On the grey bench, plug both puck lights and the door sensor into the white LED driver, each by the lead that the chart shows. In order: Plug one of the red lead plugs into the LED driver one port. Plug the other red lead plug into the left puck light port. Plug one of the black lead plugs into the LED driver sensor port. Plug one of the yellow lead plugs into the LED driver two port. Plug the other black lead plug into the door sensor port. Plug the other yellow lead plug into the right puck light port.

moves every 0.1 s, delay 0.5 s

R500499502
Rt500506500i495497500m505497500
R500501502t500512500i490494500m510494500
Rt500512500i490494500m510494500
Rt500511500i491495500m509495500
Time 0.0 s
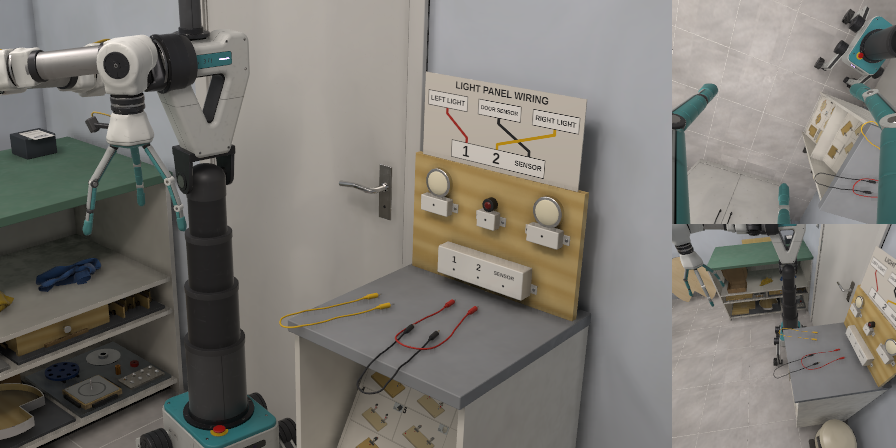C521 R409648646500600500580500560175t500404700i583548700m417548700e327589687

Rt500511500i490495500m510495500
Rt500511500i491495500m509495500
Rt500511500i491495500m509495500
Rt500511500i491494500m509494500
Rt500511500i491494500m509494500
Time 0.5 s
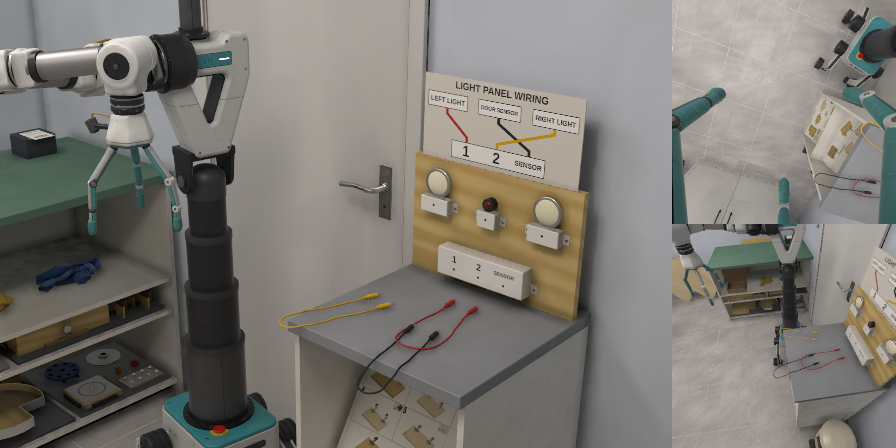C521 R408649646500600500580500560156t500415700i573542700m427542700e327589687

Rt500511500i490494500m510494500
Rt500511500i490495500m510495500
R501498503t500511500i490495500m510495500
Rt500512500i490494500m510494500
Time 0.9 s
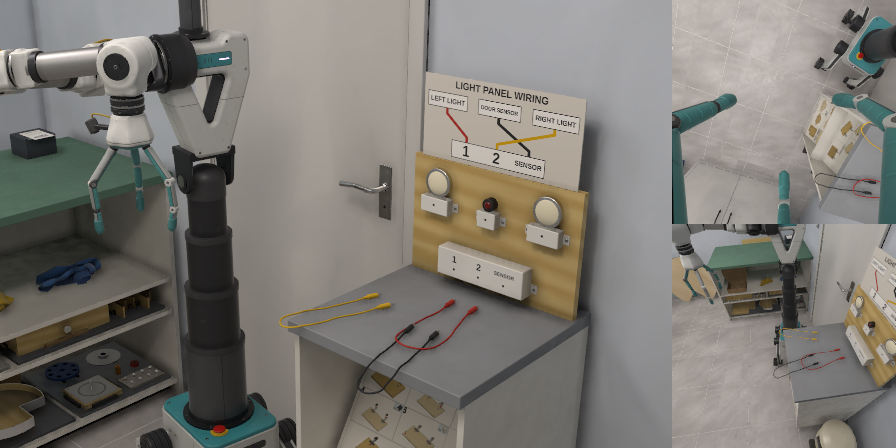C521 R408649646500600500580500560130t500430700i562536700m438536700e327589687

Rt500512500i490494500m510494500
Rt500512500i490494500m510494500
Rt500512500i489494500m511494500
R500498502t500512500i489494500m511494500
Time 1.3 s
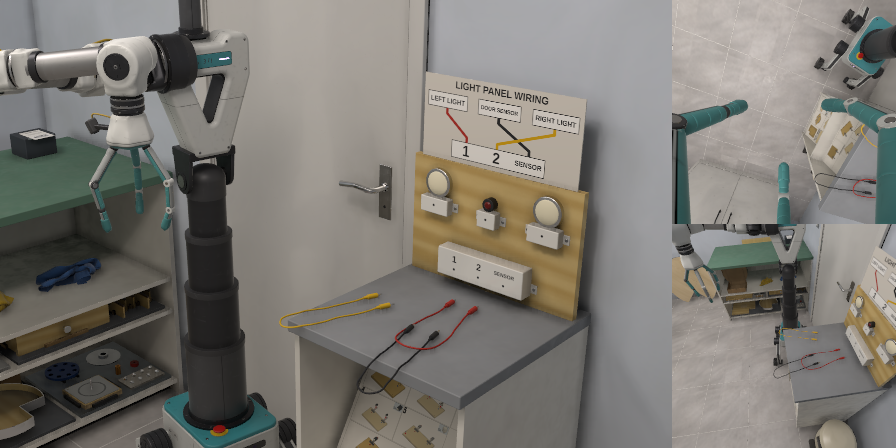C521 R408649646500600500580500560100t500445700i550529700m450529700e327589687

Rt500513500i489494500m511494500
Rt500512500i489494500m511494500
Rt500506500i490494500m510494500 B500500503
Rt500504500i495497500m505497500 B500499510
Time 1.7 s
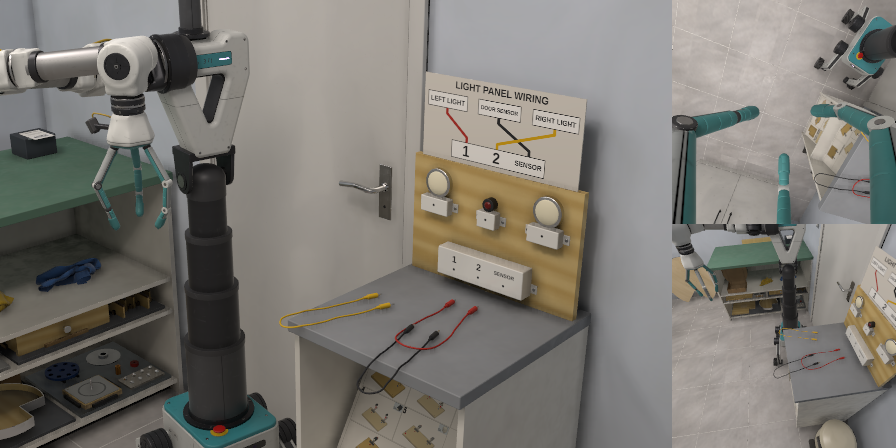C521 R409649647500600500580500560071t500460700i537521700m463521700e327589687

Rt500504499i497498499m503498499 B500498520
Rt500501500i499499500m501499500 B500497530
B500497540
B500496548
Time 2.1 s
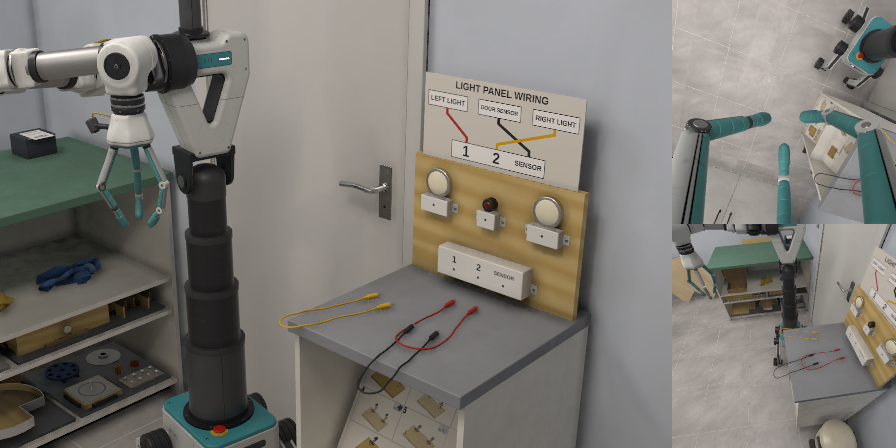C521 R409649647500600500580500560038t500477700i523514700m477514700e327589687

B500495556
B501495563
B501494570
B501494575
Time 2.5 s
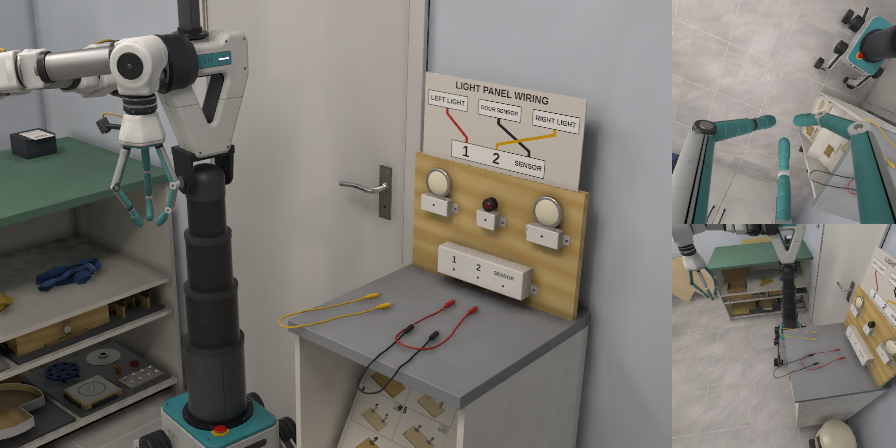C521 R416648646500600500577500564026t500482699i517510699m483510699e333589682

B500493579
B500493582
B500493585
B501493585
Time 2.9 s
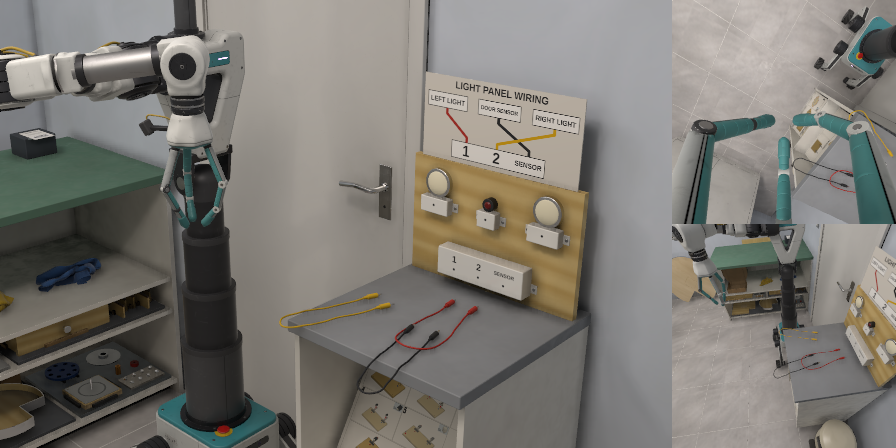C521 R439649646500600500566500575026t500481700i517510700m483510700e351589668

B501493584
B501493583
B500493580
B500493576
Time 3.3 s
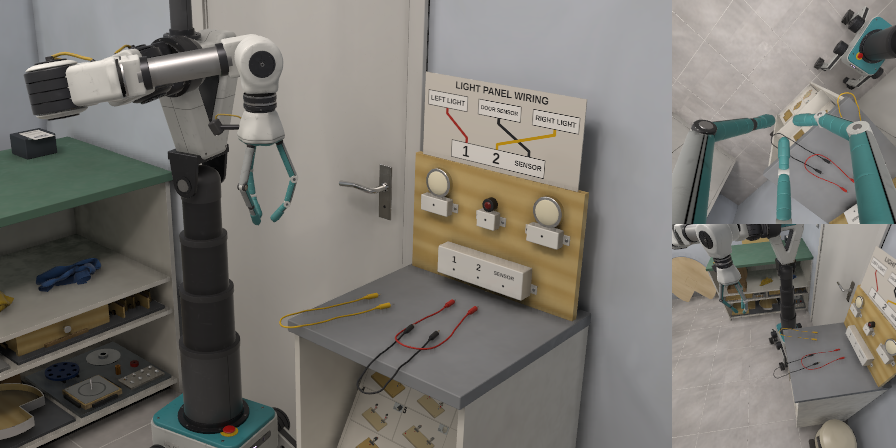C521 R471649652500600500547500588026t500481700i517510700m483510700e380589655

B500494571
B501495565
B501495558
B500496550
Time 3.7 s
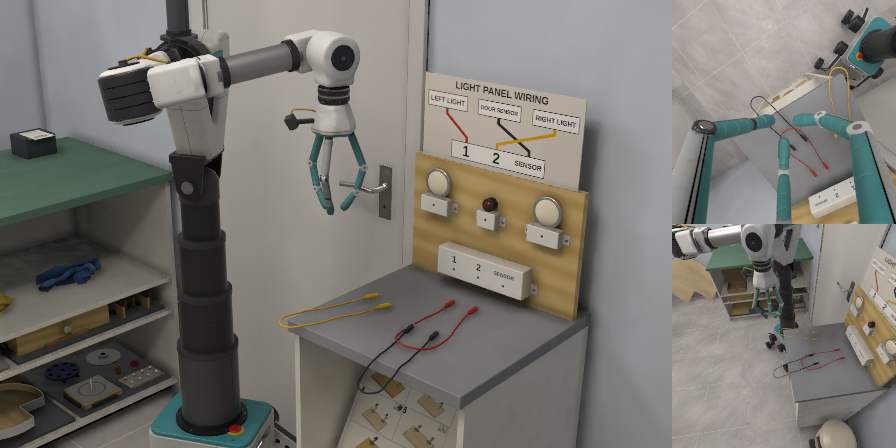C521 R503649667500600500524500597026t500481700i517510700m483510700e415589647

B500497541
B500498532
B500498523
B500499513
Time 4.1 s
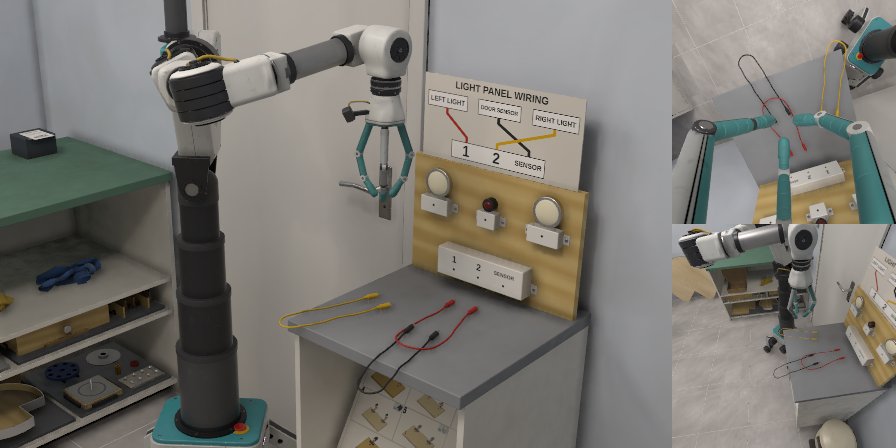C521 R527649686500600500503500600026t500481700i517510700m483510700e444589648

hold
hold
hold
hold
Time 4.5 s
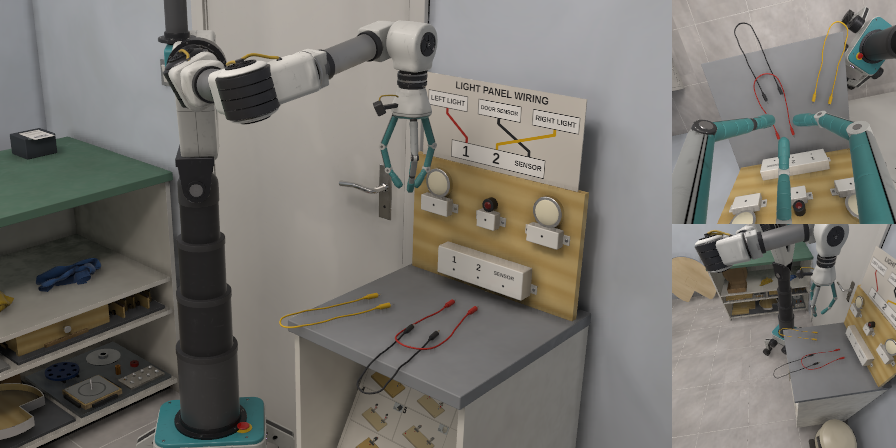C521 R539649700500600500491500600026t500481700i517510700m483510700e462589652

hold
R496507504500497499500
R494517507501493498500
R491531510501487496500
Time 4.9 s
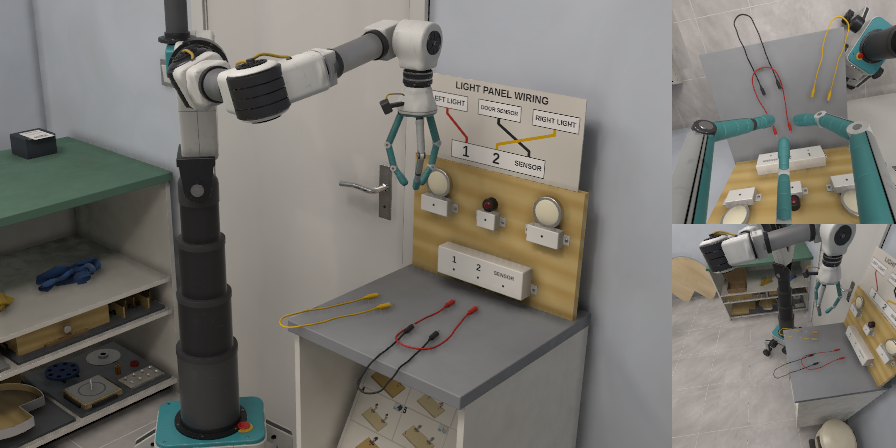C521 R541649702500600500489500599026t500481700i517510700m483510700e465589652

R489542512502483495500
R489553512502479494500
R490559511502477494500
R491560509502477494500
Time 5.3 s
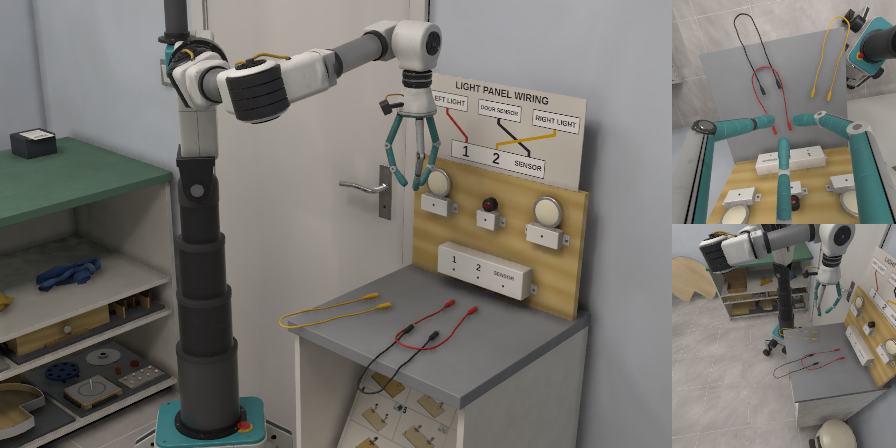C521 R541650702500600500487500599026t500481700i517510700m483510700e465589652

R493556507503479494500
R494547505502482494500
R495537503502486495500
R497523503501491497500
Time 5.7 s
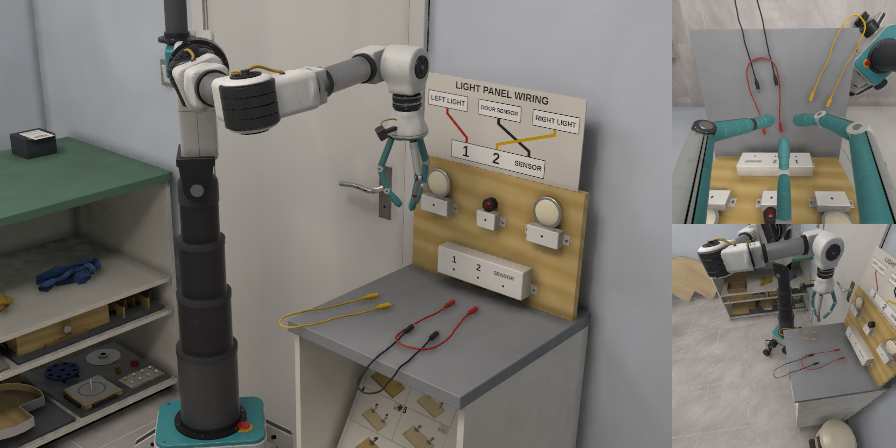C521 R538663706505600502469499595026t500481700i517510700m483510700e461593650

R498511502
hold
hold
hold
